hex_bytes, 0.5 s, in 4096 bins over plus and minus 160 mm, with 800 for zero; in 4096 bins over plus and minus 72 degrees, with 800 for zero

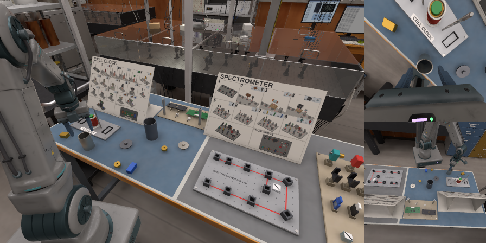R -435 493 568, 0 100 0, 90 0 44, 65. Base. Camera 595, -1 62 78, 100 1 0

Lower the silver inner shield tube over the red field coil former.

80B7E094A800800800697800800800
